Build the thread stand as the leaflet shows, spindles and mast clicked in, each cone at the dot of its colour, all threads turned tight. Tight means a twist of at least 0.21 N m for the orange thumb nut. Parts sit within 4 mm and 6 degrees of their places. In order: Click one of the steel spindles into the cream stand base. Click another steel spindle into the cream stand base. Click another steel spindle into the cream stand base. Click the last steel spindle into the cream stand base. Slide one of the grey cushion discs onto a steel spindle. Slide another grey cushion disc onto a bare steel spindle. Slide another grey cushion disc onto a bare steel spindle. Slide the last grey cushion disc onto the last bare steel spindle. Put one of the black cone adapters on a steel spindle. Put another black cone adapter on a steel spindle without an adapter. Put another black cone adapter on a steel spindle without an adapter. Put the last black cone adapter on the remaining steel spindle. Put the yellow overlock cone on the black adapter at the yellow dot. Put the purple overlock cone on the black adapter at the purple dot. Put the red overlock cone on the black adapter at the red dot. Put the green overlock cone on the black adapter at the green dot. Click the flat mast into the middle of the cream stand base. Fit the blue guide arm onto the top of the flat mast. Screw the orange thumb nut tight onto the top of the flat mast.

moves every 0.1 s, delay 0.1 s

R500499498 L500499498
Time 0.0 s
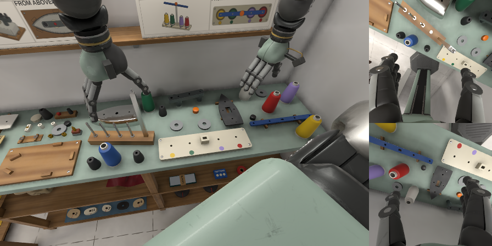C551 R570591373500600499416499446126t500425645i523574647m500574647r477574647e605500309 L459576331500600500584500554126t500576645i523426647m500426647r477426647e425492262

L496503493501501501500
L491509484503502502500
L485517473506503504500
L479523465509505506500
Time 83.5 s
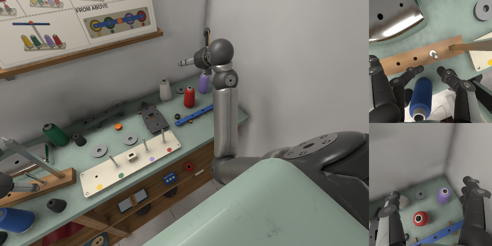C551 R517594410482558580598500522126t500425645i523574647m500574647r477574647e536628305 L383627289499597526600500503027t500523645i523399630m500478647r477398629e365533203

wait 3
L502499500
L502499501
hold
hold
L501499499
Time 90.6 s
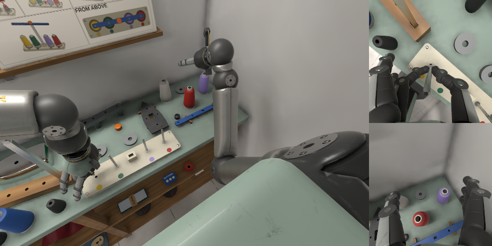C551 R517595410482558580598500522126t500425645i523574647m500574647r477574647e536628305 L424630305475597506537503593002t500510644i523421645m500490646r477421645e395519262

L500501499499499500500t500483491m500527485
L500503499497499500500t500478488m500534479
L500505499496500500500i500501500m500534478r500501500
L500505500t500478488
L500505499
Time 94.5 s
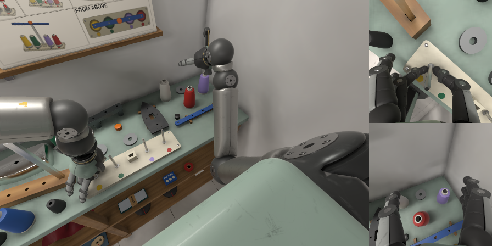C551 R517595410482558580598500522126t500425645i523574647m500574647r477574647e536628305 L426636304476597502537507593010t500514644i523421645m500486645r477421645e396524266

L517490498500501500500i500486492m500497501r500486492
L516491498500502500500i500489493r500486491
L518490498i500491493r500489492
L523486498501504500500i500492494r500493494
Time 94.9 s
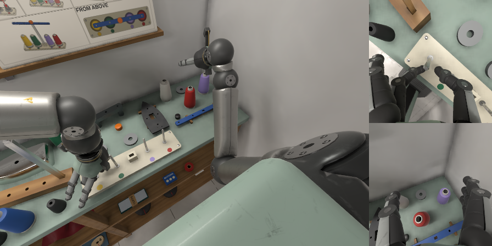C551 R518595410482558580598500522126t500425645i523574647m500574647r477574647e537628304 L431633303476597502536508593017t500517644i523405635m500482647r477403634e400522267

L528483499501506500500t500504501i500494495e518482505
L534479500501508499500t500506501r500498498e523474504
L540473501501511499500t500510502e523474503
L530467503499511501500e518477499
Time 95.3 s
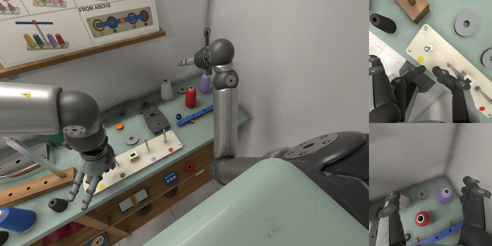C551 R518594410482557580598500522126t500425645i523574647m500574647r477574647e537628305 L440627303479598503540506591016t500516644i523400632m500482647r477398630e404516267

L518461502498510498500t500503500i500498498e506476488
L499455502498510496500t500499500
L484453502498511495500
L472457502498512495500i500497498
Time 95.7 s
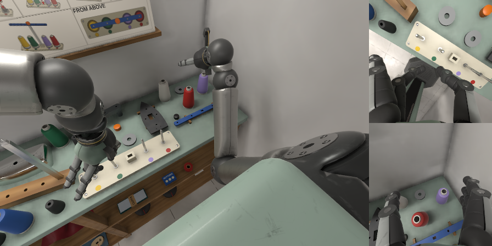C551 R517595410482558580598500522126t500425645i523574647m500574647r477574647e536628304 L443609304482598504554507584021t500521645i523402633m500482647r477398629e406505262

L465461502499512495500
L459466500500512495500i500496496
L456471496501512496500i500497497
L454476490502512498500e478494458
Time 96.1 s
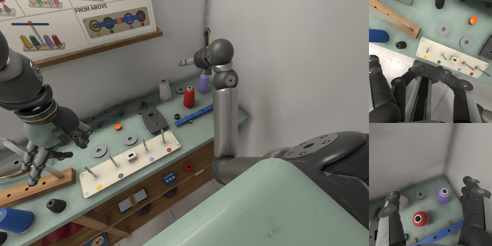C551 R517595410482558580598500522126t500425645i523574647m500574647r477574647e536628305 L428593305490599505568503573019t500519645i523399631m500482647r477398629e395498245

L454482483503511500500e479497456
L455490476504511501500e476504453
L456499472505511502500e474512451
L456506471506511503500e475517450
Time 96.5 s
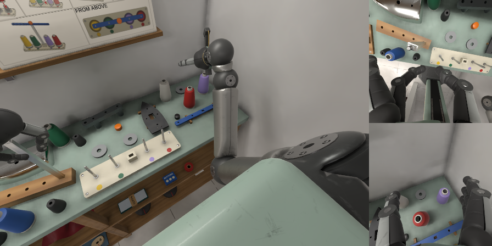C551 R517595410482558580598500522126t500425645i523574647m500574647r477574647e536628305 L408587298492599512580499560019t500519645i523398629m500482647r477398629e385498225

L455510471506510504500e477522450
L456511473506509504500
L456511474506509504500
L456509475504507504500
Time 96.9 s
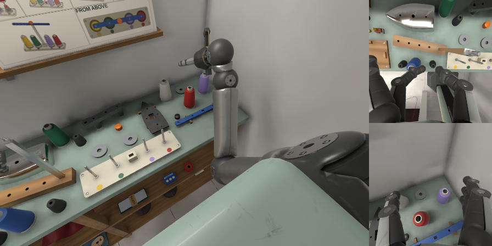C551 R517595410482558580598500522126t500425645i523574647m500574647r477574647e536628305 L389591286490597523588498548019t500519645i523398629m500482647r477398629e375507203

L456507475503505504500
L463503479502502503500
L471500484
L483499490500500501500
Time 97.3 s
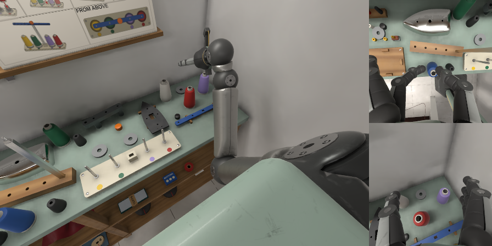C551 R517594410482558580598500522126t500425645i523574647m500574647r477574647e536628305 L371594277488595528591500542019t500519645i523398629m500482647r477398629e370521185

L493498496
hold
hold
hold
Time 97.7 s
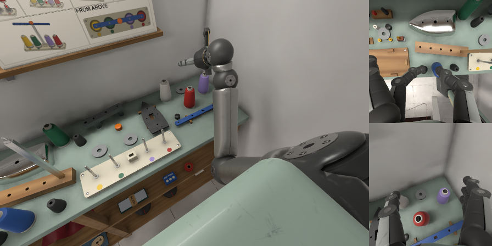C551 R517595410482558580598500522126t500425645i523574647m500574647r477574647e536628305 L367594275487595528591500542019t500519645i523398629m500482647r477398629e370524182

L501499499
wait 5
L502499500
hold
L502499500
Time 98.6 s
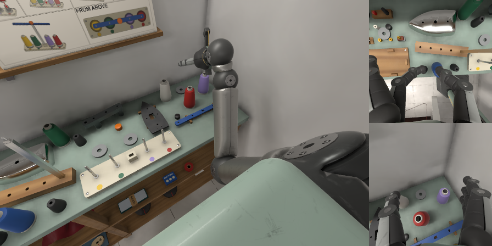C551 R517594410482558580598500522126t500425645i523574647m500574647r477574647e536628305 L367594275487595527591500542019t500519645i523398629m500482647r477398629e370524182

hold
hold
B500501500
B503509499
B509522498
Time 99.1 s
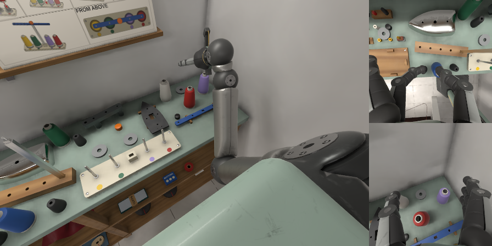C551 R517595410482558580598500522126t500425645i523574647m500574647r477574647e536628305 L367594275487595527591500542019t500519645i523398629m500482647r477398629e370523182

B515536497
B518545497
B519547496
B517542496
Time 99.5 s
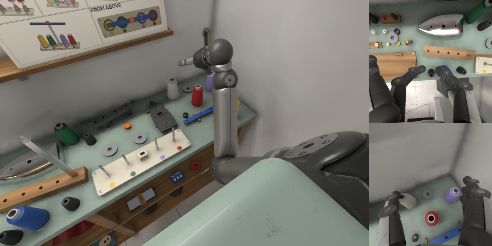C551 R517595410482558580598500522126t500425645i523574647m500574647r477574647e536628305 L367594275487595527591501542019t500519645i523398629m500482647r477398629e369523182

B513532497
B506516499
hold
hold
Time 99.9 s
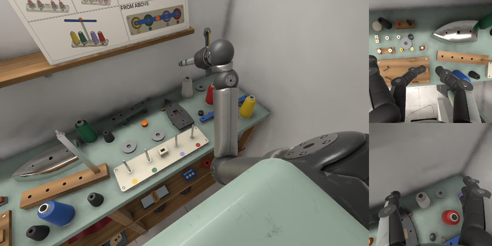C551 R519594410483558580598499522126t500425645i523574647m500574647r477574647e538628305 L368594275488595528591500542019t500519645i523398629m500482647r477398629e372523183

hold
hold
hold
hold
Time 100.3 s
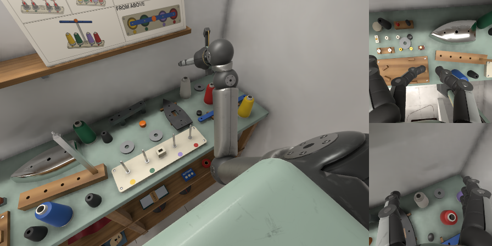C551 R517595410482558580598500522126t500425645i523574647m500574647r477574647e536628305 L367594275487595527591501542019t500519645i523398629m500482647r477398629e369523182

hold
hold
R506506503t500502500i500498500m500498500r500498500
R509512507t500506500i500494500m500494500r500494500
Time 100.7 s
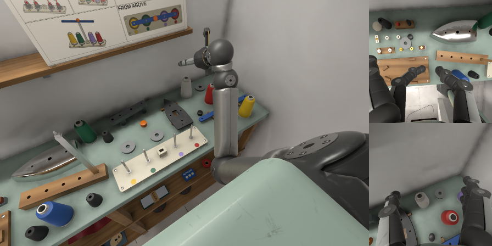C551 R517594410482558580598500522126t500425645i523574647m500574647r477574647e536628305 L367594275487595527591500542019t500519645i523398629m500482647r477398629e370523182

R513514509t500509500i500491500m500491500r500491500
R515513509t500510500i500490500m500490500r500490500
R515513510t500510500i500490500m500490500r500490500
R513513511t500508500i500490500m500490500r500490500
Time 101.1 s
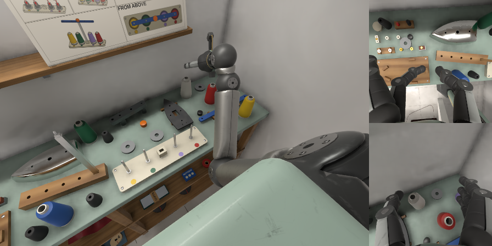C551 R522600414482558580598500522113t500433645i523564647m500564647r477564647e534629303 L367594275487595527591500542019t500519645i523398629m500482647r477398629e370523182

R510515512t500506500i500489500m500489500r500489500
R507516513t500506500i500489500m500489500r500489500
R505517512499501501500t500506499i500489499m500489499r500489499
R503517512496502502500t500507499i500491499m500491499r500491499
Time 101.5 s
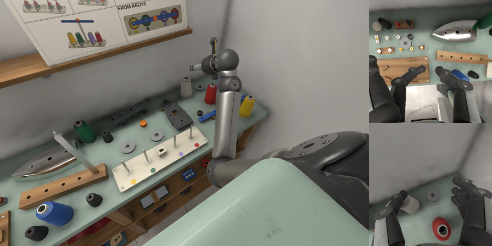C551 R526607419482558580598500522092t500442646i523551647m500551647r477551647e533629303 L367594275487595527591500542019t500519645i523398629m500482647r477398629e370523182

R501515511492505504500t500508499i500496500m500496500r500496500
R500513509487508506500t500509499i500497500m500497500r500497500
R500512507485509506500t500501500
R500511507484509505500t500505500i500494500m500494500r500494500
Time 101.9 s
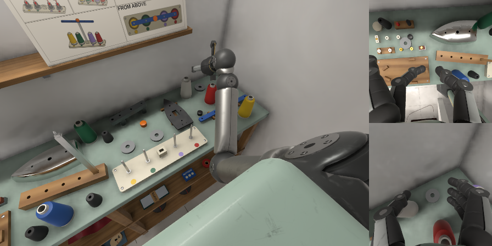C551 R526614424484566574599508515076t500450645i523544646m500544646r477544646e535627307 L367594275487595527591500542019t500519645i523398629m500482647r477398629e370523182

R500510506484510505500t500501500i500499500m500499500r500499500
R500509505485510504500t500504500
R500510505484510503500t500503500i500500501m500500501r500500501
R500510505484510503500t500510500i500496500m500496500r500496500
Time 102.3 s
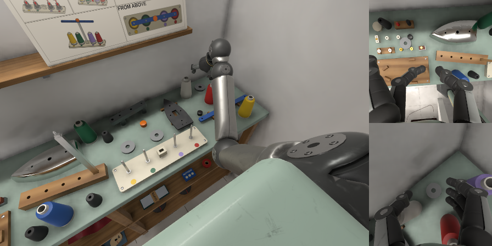C551 R526619427488580558599517498071t500452645i523541646m500541646r477541646e538621317 L367594275487595527591500542019t500519645i523398629m500482647r477398629e370523182

R500510504485510502500t500502500i500501500m500501500r500501500
R500511503484510501500t500501500
R500511503484509500500
R500511504484509500500
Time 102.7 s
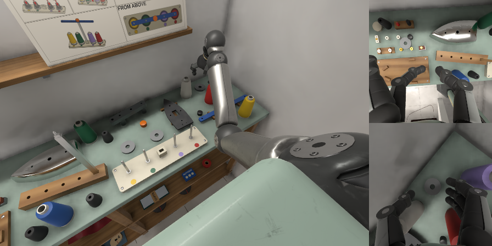C551 R525625428492592539596517478066t500457645i523541647m500541647r477541647e540614326 L367594275487595527591500542019t500519645i523398629m500482647r477398629e370523182

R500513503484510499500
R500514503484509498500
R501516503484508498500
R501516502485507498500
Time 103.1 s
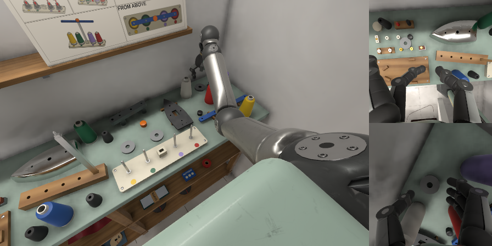C551 R525631430497599516592509462068t500457645i523542647m500542647r477542647e539603336 L367594275487595527591500542019t500519645i523398629m500482647r477398629e370523182

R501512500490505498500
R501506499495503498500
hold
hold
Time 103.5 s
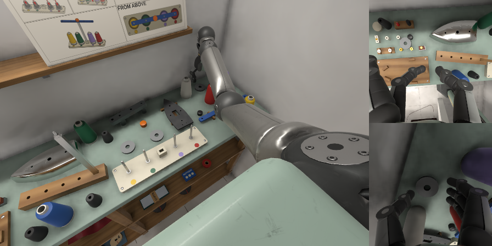C551 R525637430501600500589499454068t500457645i523542647m500542647r477542647e538593342 L367594275487595527591500542019t500519645i523398629m500482647r477398629e370523182

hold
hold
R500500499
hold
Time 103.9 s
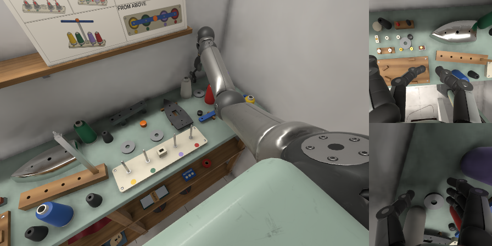C551 R525637430501600500589499454068t500457645i523542647m500542647r477542647e538593342 L367594275487595527591500542019t500519645i523398629m500482647r477398629e370523182

hold
R501499499
R501499498
R499500494500501500500
R496500489500503500500
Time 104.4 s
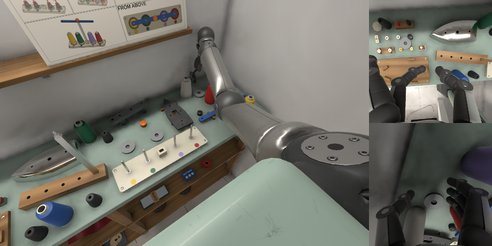C551 R525637430501600500589499454068t500457645i523542647m500542647r477542647e538593342 L367594275487595527591500542019t500519645i523398629m500482647r477398629e370523182

R495499483500508500500
R494497479500513500500
R494497478500515500500
R494498480500514500500
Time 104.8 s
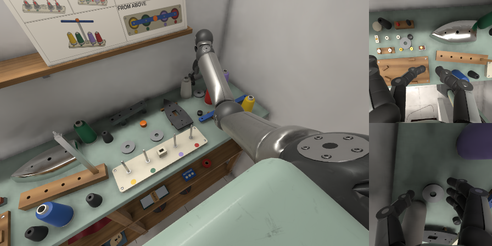C551 R522636421501600500580499440068t500457645i523542647m500542647r477542647e539602336 L367594275487595527591500542019t500519645i523398629m500482647r477398629e370523182

R496500486499509501500
R499501493499504500500
R500501498
hold
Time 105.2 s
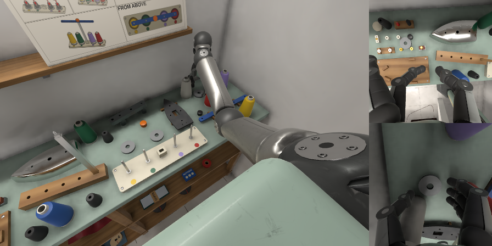C551 R521637418501600499574499433068t500457645i523542647m500542647r477542647e539605334 L367594275487595527591500542019t500519645i523398629m500482647r477398629e370523182

hold
R501499499
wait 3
R501501499
R502504499
R502505499
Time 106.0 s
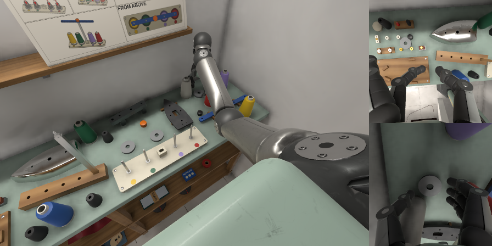C551 R521637418501600499574498433068t500457645i523542647m500542647r477542647e539605334 L367594275487595527591500542019t500519645i523398629m500482647r477398629e370523182

R502505499
R501505499
R501504499
R501504499
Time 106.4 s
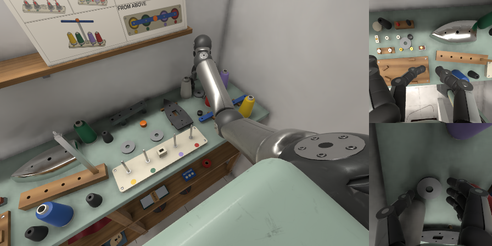C551 R521640418501600499574498433068t500457645i523542647m500542647r477542647e539606334 L367594275487595527591500542019t500519645i523398629m500482647r477398629e370523182

R501504499
R501503500
R501502500
R501502499
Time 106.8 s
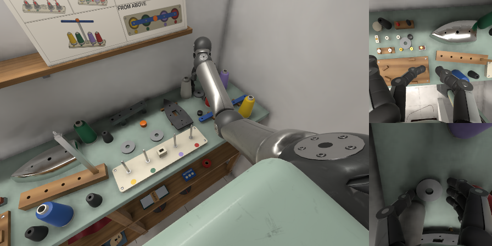C551 R522642418501600499574498433068t500457645i523542647m500542647r477542647e539606333 L367594275487595527591500542019t500519645i523398629m500482647r477398629e370523182

R501503499
R501502499
R501499499
hold
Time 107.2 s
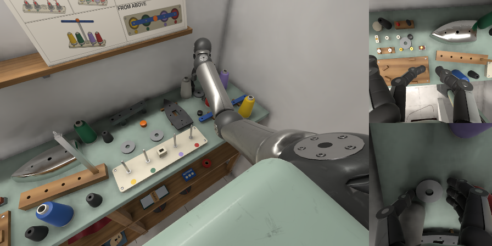C551 R522643418501600499574499433068t500457645i523542647m500542647r477542647e539606333 L367594275487595527591500542019t500519645i523398629m500482647r477398629e370523182

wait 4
Rt500501500i500499500m500499500r500499500
Rt500504500i500496500m500496500r500496500
R500500499t500505500i500495500m500495500r500495500
Rt500505500i500495500m500495500r500495500
Rt500505500i500495500m500495500r500495500
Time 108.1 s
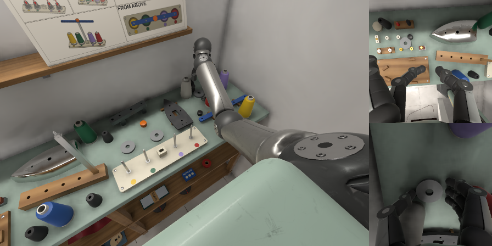C551 R521643418501600499574499433062t500459645i523538647m500538647r477538647e539606333 L367594275487595527591500542019t500519645i523398629m500482647r477398629e370523182

Rt500505500i500495500m500495500r500495500
Rt500505500i500495500m500495500r500495500
Rt500505500i500495500m500495500r500495500
Rt500501500i500495500m500499500r500495500
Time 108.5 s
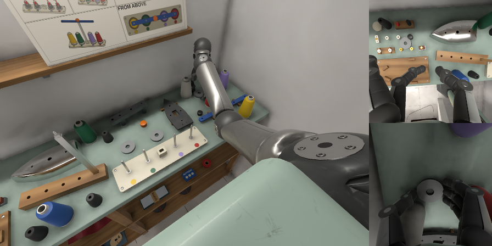C551 R521643418501600499574499433053t500463645i523533647m500534647r477533647e539606333 L367594275487595527591500542019t500519645i523398629m500482647r477398629e370523182

Ri500495500r500495500
Ri500495500r500495500
Ri500495500r500495500
Ri500495500r500495500
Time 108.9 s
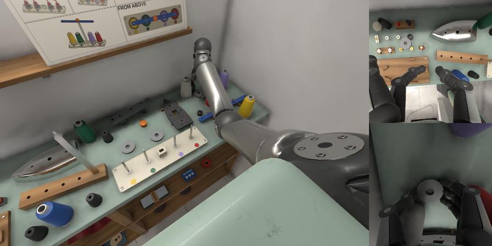C551 R521643418501600499574499433054t500463645i523527647m500534647r477527647e539607333 L367594275487595527591500542019t500519645i523398629m500482647r477398629e370523182

Ri500495500r500495500
Ri500498500r500495500
Rt500503500m500498500r500499500
Rt500508499i500497499m500496499r500498499
Rt500512498i500495498m500494499r500496498
